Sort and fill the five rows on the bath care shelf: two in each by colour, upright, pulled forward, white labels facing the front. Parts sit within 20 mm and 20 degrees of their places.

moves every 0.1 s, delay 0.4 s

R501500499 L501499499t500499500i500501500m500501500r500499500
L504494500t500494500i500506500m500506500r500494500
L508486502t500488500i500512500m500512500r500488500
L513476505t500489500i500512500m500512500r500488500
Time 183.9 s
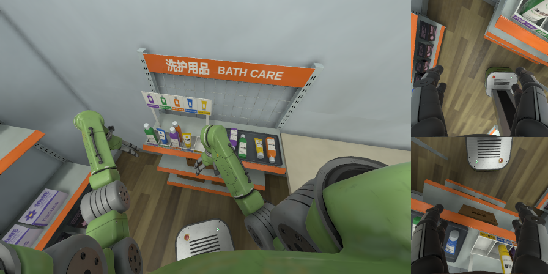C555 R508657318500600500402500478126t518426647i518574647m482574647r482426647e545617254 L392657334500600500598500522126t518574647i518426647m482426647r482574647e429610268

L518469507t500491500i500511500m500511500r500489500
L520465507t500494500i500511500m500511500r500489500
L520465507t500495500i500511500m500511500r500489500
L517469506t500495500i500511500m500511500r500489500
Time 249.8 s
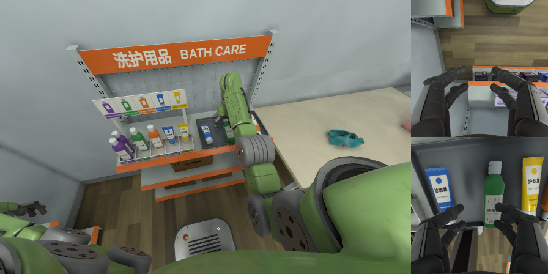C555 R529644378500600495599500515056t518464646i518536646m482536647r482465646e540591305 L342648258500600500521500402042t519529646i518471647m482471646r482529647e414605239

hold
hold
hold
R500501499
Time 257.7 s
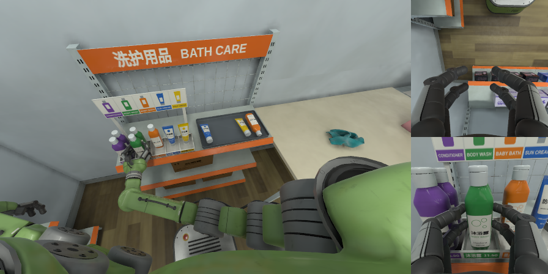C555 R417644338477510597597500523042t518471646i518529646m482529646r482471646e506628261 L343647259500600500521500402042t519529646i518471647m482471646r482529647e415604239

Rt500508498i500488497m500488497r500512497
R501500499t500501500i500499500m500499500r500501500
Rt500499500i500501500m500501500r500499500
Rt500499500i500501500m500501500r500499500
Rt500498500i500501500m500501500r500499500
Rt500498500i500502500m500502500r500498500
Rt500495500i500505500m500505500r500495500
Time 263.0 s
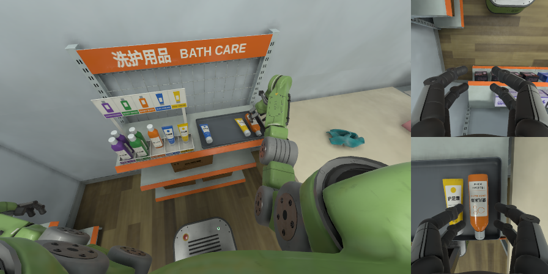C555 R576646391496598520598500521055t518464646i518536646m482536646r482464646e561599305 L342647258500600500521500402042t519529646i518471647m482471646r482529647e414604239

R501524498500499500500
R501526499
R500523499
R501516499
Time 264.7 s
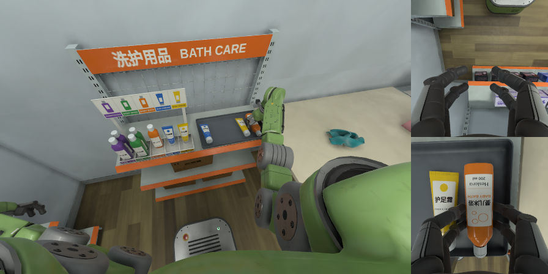C555 R576659391496598520598500522046t518469647i518531647m482531647r482469647e560606303 L342647258500600500521500402042t519529646i518471647m482471646r482529647e414604239

R501483499
R501477499
R500474499
R500476499
R500482499
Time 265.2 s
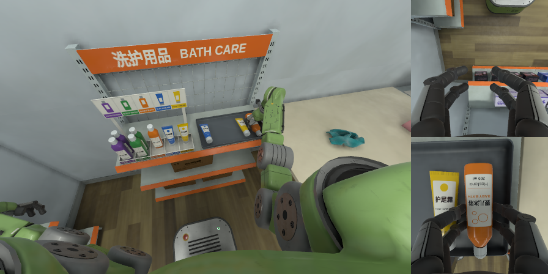C555 R576658390496598520598500522042t518471646i518529646m482529646r482471646e560606303 L342647258500600500521500402042t519529646i518471647m482471646r482529647e414604239

R501490499
hold
hold
hold
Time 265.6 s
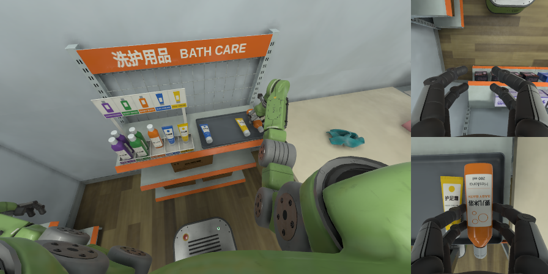C555 R576649390496598520598500522042t518471646i518529646m482529646r482471646e560602304 L342647258500600500521500402042t519529646i518471647m482471646r482529647e414604239

R493493497501504501500
R485489494502509501500
R477488492503514502500
R471490490504517503500
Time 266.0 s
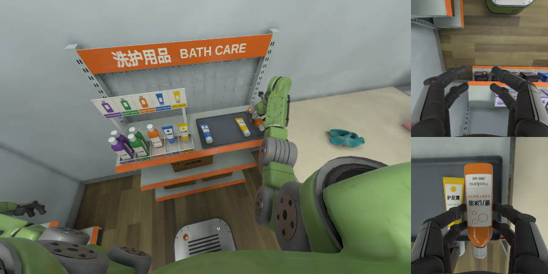C555 R576647390496598520598500522042t518471646i518529646m482529646r482471646e561600304 L342647258500600500521500402042t519529646i518471647m482471646r482529647e414604239

R468491489504519503500
R468492489504519503500
R469493489504519504500
R469494488504519505500
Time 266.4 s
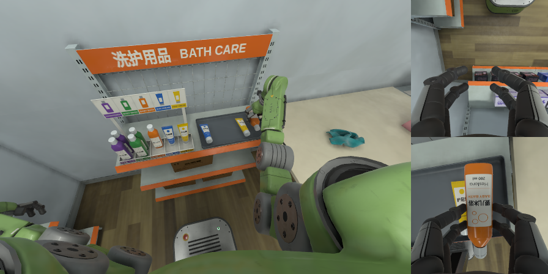C555 R569643388497597524600502507042t518471646i518529646m482529646r482471646e558602301 L342647258500600500521500402042t519529646i518471647m482471646r482529647e414604239

R469494488504518506500
R470494488505518506500
R470495488505518506500
R470495487505518506500
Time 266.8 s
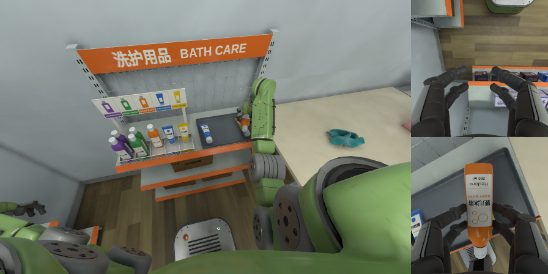C555 R556640384500595530597507479042t518471646i518529646m482529646r482471646e551607294 L342647258500600500521500402042t519529646i518471647m482471646r482529647e414604239

R470495487505518507500
R471495487505518507500
R471496487506517508500
R472496486506517508500
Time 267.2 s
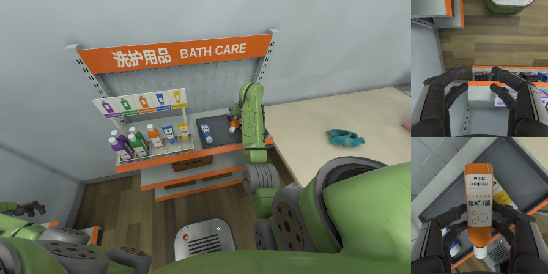C555 R542638380501593537587517455042t518471646i518529646m482529646r482471646e546612287 L342647258500600500521500402042t519529646i518471647m482471646r482529647e414604239

R472497485506516509500
R473496485506516510500
R473497485506516510500
R473497486506516510500
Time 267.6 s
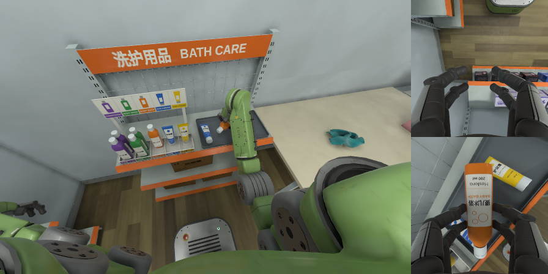C555 R530637374502590544571530436042t518471646i518529646m482529646r482471646e542617281 L342647258500600500521500402042t519529646i518471647m482471646r482529647e414604239

R473497485506515511500
R474497485507515511500
R475497485507515512500
R475498485507514512500
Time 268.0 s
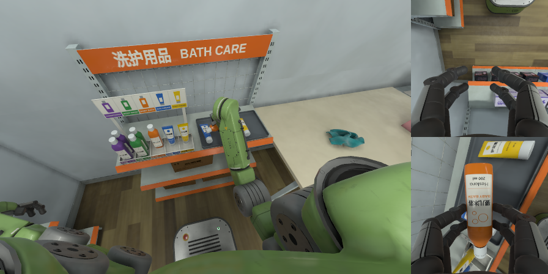C555 R518635369501585552548545425042t518471646i518529646m482529646r482471646e539621275 L342647258500600500521500402042t519529646i518471647m482471646r482529647e414604239

R475498485507514513500
R475498485506513513500
R475497486506513513500
R475498486507513514500
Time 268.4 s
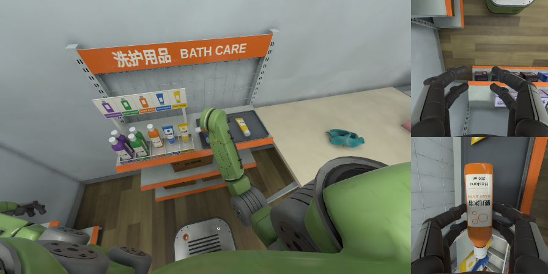C555 R506634363500580560523559422042t518471646i518529646m482529646r482471646e538625269 L342647258500600500521500402042t519529646i518471647m482471646r482529647e415604239

R475498486507512515500
R476498486507511515500
R476498487507511515500
R476499488506511515500
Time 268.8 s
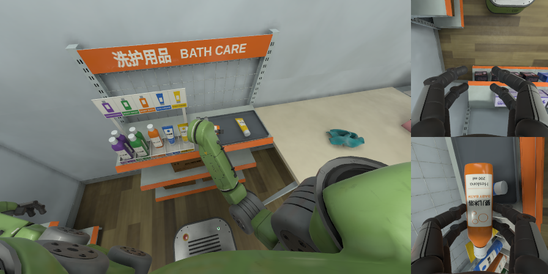C555 R495634357498574568496568426042t518471646i518529646m482529646r482471646e537629265 L342647258500600500521500402042t519529646i518471647m482471646r482529647e415604239

R476499489506511515500
R476498490507510516500
R476498490507509517500
R476498491506509517500
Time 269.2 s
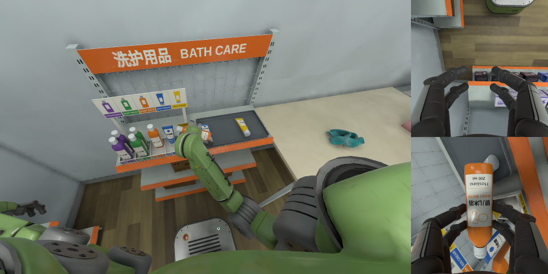C555 R484633352495566575469571437042t518471646i518529646m482529646r482471646e536633262 L342647259500600500521500402042t519529646i518471647m482471646r482529647e415604239

R475499491506509517500
R475499492506508517500
R475499493506507517500
R476500494506507517500
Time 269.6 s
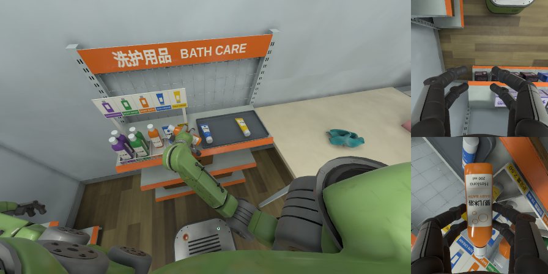C555 R473633348493557582444566449042t518471646i518529646m482529646r482471646e534635260 L342647259500600500521500402042t519529646i518471647m482471646r482529647e415604239

R476500494506507518500
R475500495506507518500
R475500495506506518500
R475500495506505519500
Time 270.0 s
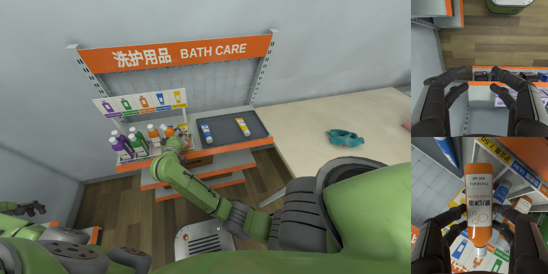C555 R462632346490547588424553463042t518471646i518529646m482529646r482471646e531637260 L342647259500600500521500402042t519529646i518471647m482471646r482529647e415604239

R475501496506505519500
R475503496505505519500
R476504496505503518500
R479506497504502517500
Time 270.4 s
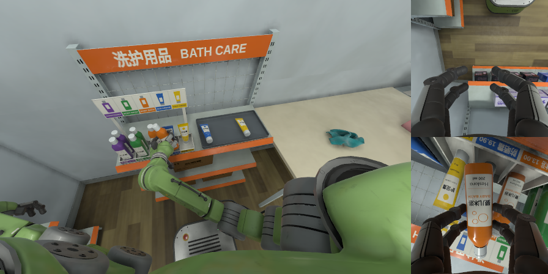C555 R451633344488537592409534475042t518471646i518529646m482529646r482471646e526638260 L343647259500600500521500402042t519529646i518471647m482471646r482529647e415604239

R485510498503502512500
R491515499502502508500
R497521499
R500523499
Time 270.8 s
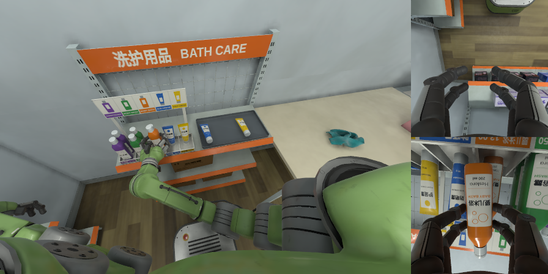C555 R440634343486526596402510483042t518471646i518529646m482529646r482471646e521638260 L343647259500600500521500402042t519529646i518471647m482471646r482529647e415604239

R501515499
hold
hold
hold
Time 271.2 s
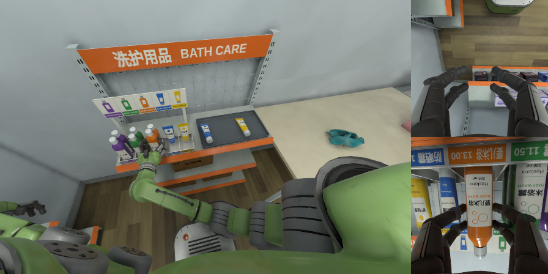C555 R436642343486522596401501485042t518471646i518529646m482529646r482471646e519639260 L343647259500600500521500402042t519529646i518471647m482471646r482529647e415604239

R501501499t500512497i500481495m500482496r500518496
R501502499t500504499i500493499m500494499r500506499
Rt500499500i500501500m500501500r500499500
R502502500500500500500t500499500i500501500m500501500r500499500
Rt500499500i500502500m500502500r500499500
Rt500499500i500502500m500502500r500499500
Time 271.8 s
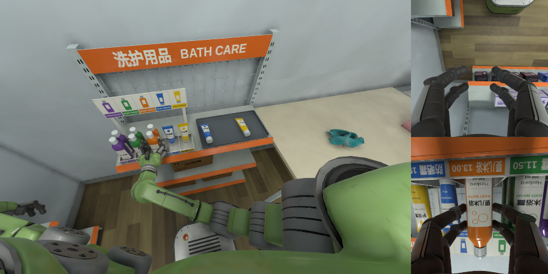C555 R436644343485522596401501485042t518471646i518529646m482529646r482471646e519639260 L343647259500600500521500402042t519529646i518471647m482471646r482529647e415604239

Rt500495500i500504500m500504500r500496500
R501499498t500495500i500505500m500505500r500495500
R502498493i500503500m500506500r500496500
R503497487t500503500i500497500m500499500r500502500
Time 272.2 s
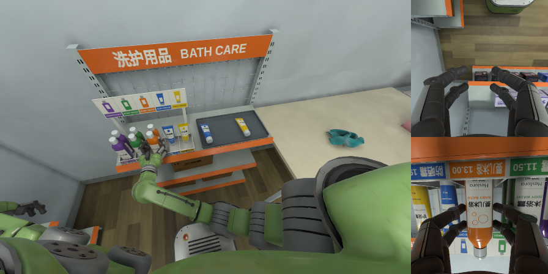C555 R436644343485522596401501485048t518469646i518532646m482532646r482468646e519639260 L343647259500600500521500402042t519529646i518471647m482471646r482529647e415604240

R504498482i500493499m500493499r500507499
R506499480499500500500t500511498i500484497m500483497r500516497
R513499484495500499500t500501500i500499500m500499500r500501500
R522498490491500497500m500503501r500497501
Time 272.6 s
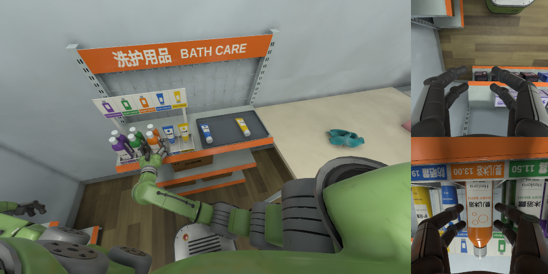C555 R437645341485522596401501485056t518464646i518536646m482536646r482464646e519639260 L343647259500600500521500402042t519529646i518471647m482471646r482529647e415604239

R530498497487500496500
R536498503484500495500
R538498507482500495500
R537498509482500495500
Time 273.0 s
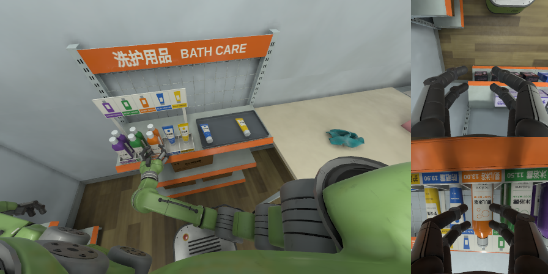C555 R441644334485527595401501484041t518471646i518527645m482527645r482473645e523640257 L343647259500600500521500402042t519529646i518471647m482471646r482529647e415604240

R536498512482500495500
R536498514482500495500
R537499515482500496500
R537499517482500496500
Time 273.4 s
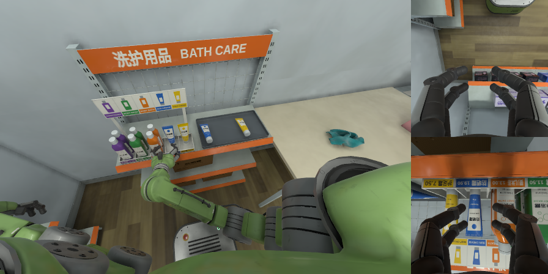C555 R453644335487546588402504483048t518468646i518532646m482532646r482468646e530641257 L343647259500600500521500402042t519529646i518471647m482471646r482529647e415604239

R536499518482500496500
R536499519481500496500
R535499521481500496500
R533498522482499497500
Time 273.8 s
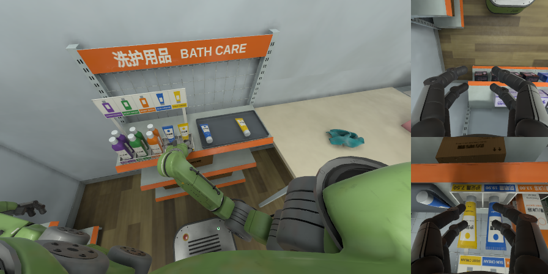C555 R470645341490571570402506481048t518468646i518532646m482532646r482468646e533638260 L342647259500600500521500402042t519529646i518471647m482471646r482529647e415604239

R531498522482499497500
R528498523482499497500
R525498525482500497500
R521498526482500497500
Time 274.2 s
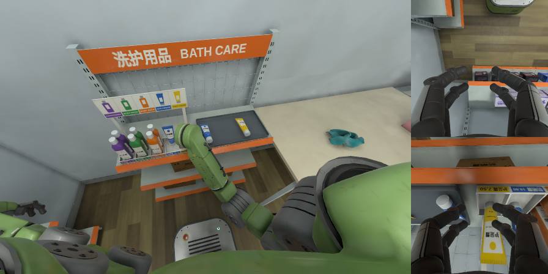C555 R485645349494587548403505478048t518468646i518532646m482532646r482468646e531633269 L342647259500600501521500402042t519529646i518471647m482471646r482529647e415604239

R518498526482500497500
R515499527482499497500
R512500527482500497500
R511501525483500497500
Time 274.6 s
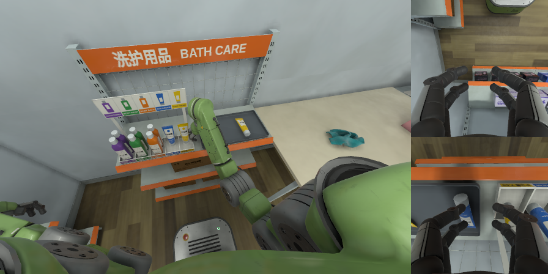C555 R495645359497597523403503476048t518468646i518532646m482532646r482468646e529623283 L342647258500600501521500402042t519529646i518471647m482471646r482529647e415604239

R508504519487500498500
R505507512492500499500
R503506505497500499500
R502502500
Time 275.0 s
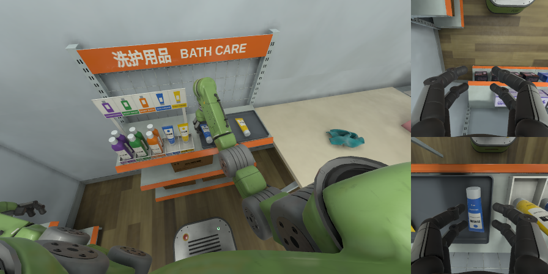C555 R501645370502600496403501475048t518468646i518532646m482532646r482468646e527607301 L342647258500600500521500402042t519529646i518471647m482471646r482529647e415604239

hold
hold
hold
hold
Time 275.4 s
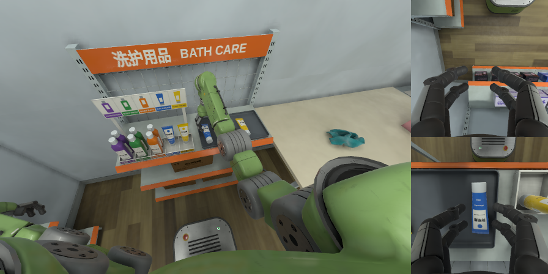C555 R503647374504599485403500475048t518468646i518532646m482532646r482468646e526599312 L342647258500600500521500402042t519529646i518471647m482471646r482529647e415604238

hold
R502499499
R502499498
hold
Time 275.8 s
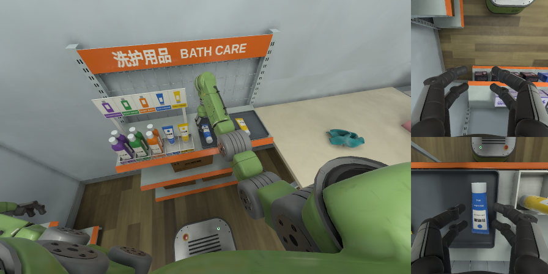C555 R503647375504599486403500475048t518468646i518532646m482532646r482468646e526600312 L342647258500600500521500402042t519529646i518471647m482471646r482529647e415604239

Re500485500
hold
R502504499
R502511499
R502519498e501507500
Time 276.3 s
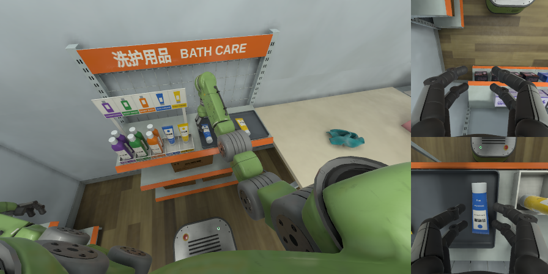C555 R503647374504599486403500475048t518468646i518532646m482532646r482468646e526600312 L342647258500600500521500402042t519529646i518471647m482471646r482529647e415604239

R502525499e501508499
R502526499e501510499
R502521499
R501512499
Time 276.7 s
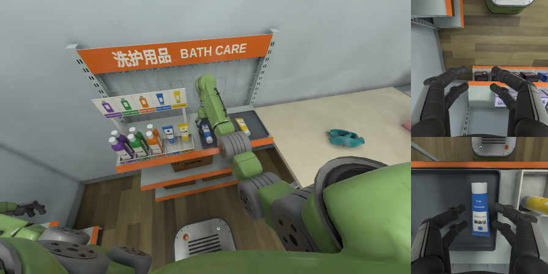C555 R503650374504599486403500475048t518468646i518532646m482532646r482468646e526602312 L342647258500600500521500402042t519529646i518471647m482471646r482529647e415604239

hold
hold
hold
Rt500505500i500496500m500496500r500505500
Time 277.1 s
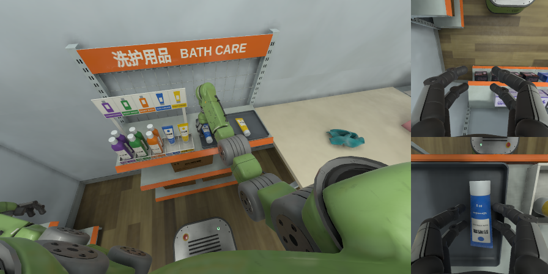C555 R503660374504599486403500475048t518468646i518532646m482532646r482468646e526605311 L342647258500600500521500402042t519529646i518471647m482471646r482529647e415604239

hold
Ri500496500m500496500
Rt500504500i500496500m500501500r500499500
Rt500504500i500496500r500499500
Rt500504500i500496500m500501500
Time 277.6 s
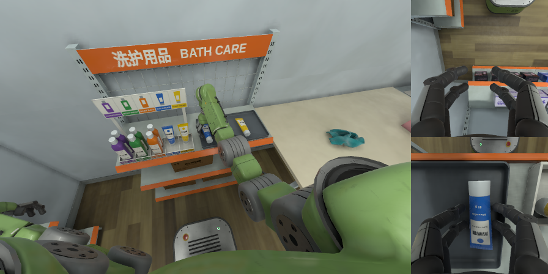C555 R503661374504599486403500475047t518469646i518531646m482531646r482469646e526606310 L342647258500600500521500402042t519529646i518471647m482471646r482529647e415604239

Rt500499500i500500501
Rt500503499i500495499m500494499r500506499
Rt500507498i500490497m500489498r500511498
Rt500509498i500486496m500486497r500514497
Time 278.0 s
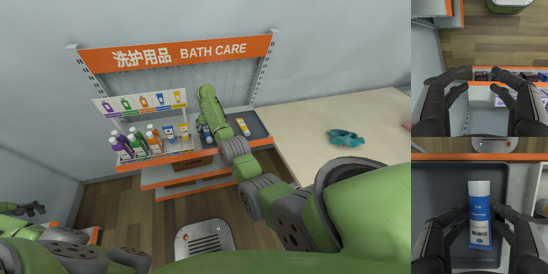C555 R503661374504599486403500475037t518474646i518527646m482529646r482471646e527606310 L342647258500600500521500402042t519529646i518471647m482471646r482529647e415604239

R501495499
R501488499t500508498
R501481499i500489497
R501476499
R501475499
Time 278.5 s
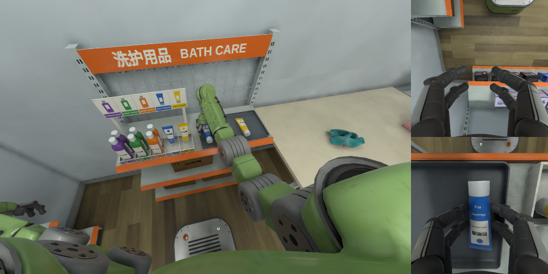C555 R503661374504599486403500475033t518476646i518525646m482527646r482473646e527606310 L342647258500600500521500402042t519529646i518471647m482471646r482529647e415604239

R501479499499500500500e499481503 Le499501501
R501487499
hold
hold
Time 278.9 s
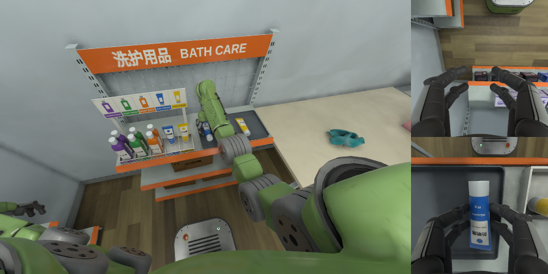C555 R503654374504599486403500475031t518477646i518524646m482526646r482474646e526603310 L342647258500600500521500402042t519529646i518471647m482471646r482529647e415604239

hold
hold
R501498499
R500496496502500500500
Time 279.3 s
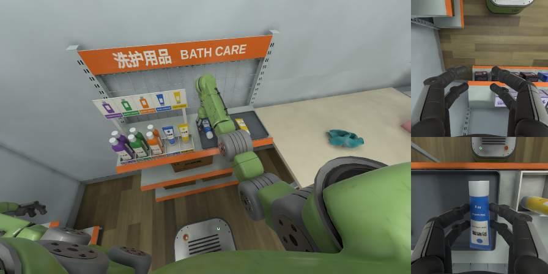C555 R503649374504599485403500475031t518477646i518524646m482526646r482474646e526598311 L342648258500600500521500402042t519529646i518471647m482471646r482529647e415605239

R499492491506501500500
R497491483510503500500
R494492475515505501500
R492495470518505501500
R491497469519505501500
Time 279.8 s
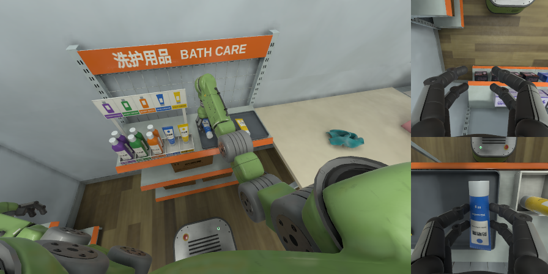C555 R503649374504599486403500475031t518477646i518524646m482526646r482474646e526599310 L342648258500600500521500402042t519529646i518471647m482471646r482529647e415605239

R491497471518505501500
R491498472518505502500
R490498473519505502500
R489497474519504502500
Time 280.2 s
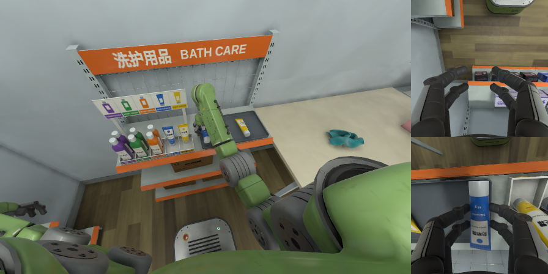C555 R500645364503599510402504482031t518477646i518524646m482526646r482474646e528609295 L342648258500600500521500402042t519529646i518471647m482471646r482529647e415605239

R488496476519503503500
R487496478519503503500
R485496481519502503500
R484496485519502503500
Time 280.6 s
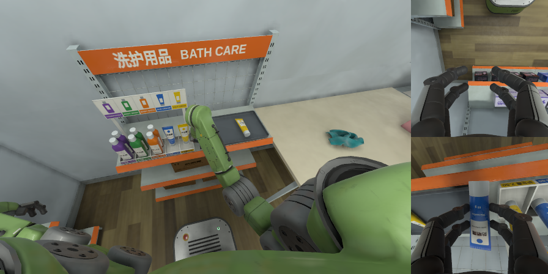C555 R495645353502593537401506491031t518477646i518524646m482526646r482474646e531623276 L342648258500600500521500402042t519529646i518471647m482471646r482529647e415605239

R482497488520501502500
R479497492520501502500
R477497495520500502500
R475497498520499502500
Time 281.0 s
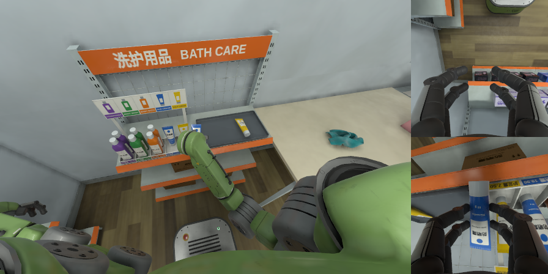C555 R489643346500579562400503496031t518477646i518524646m482526646r482474646e536632263 L342648259500600500521500402042t519529646i518471647m482471646r482529647e414605239

R475498499520499501500
R474498501520499501500
R473499503520499501500
R473500504520498501500
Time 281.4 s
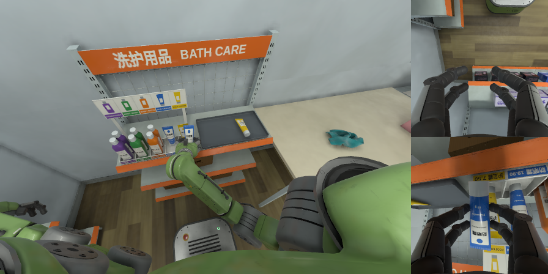C555 R479641343499558582400502498031t518477646i518524646m482526646r482474646e540637256 L342648259500600500521500402042t519529646i518471647m482471646r482529647e414605239

R473502505520498501500
R474504505519499501500
R478509504515499501500
R486516502510499501500
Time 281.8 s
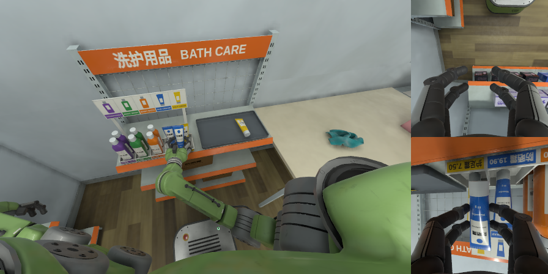C555 R468640345498531595400501497031t518477646i518524646m482526646r482474646e538640256 L342648259500600500521500402042t519529646i518471647m482471646r482529647e415605239

R494522501506499501500
R499524500
R501519499
R502510499
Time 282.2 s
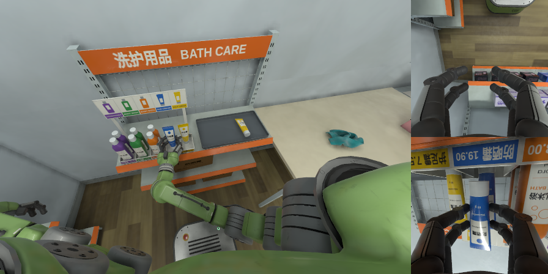C555 R458641347496509600400501496031t518477646i518524646m482526646r482474646e532642257 L342648259500600500521500402042t519529646i518471647m482471646r482529647e415605239

hold
Ri500491497r500511496
hold
Rt500504499i500495499m500495499r500506499
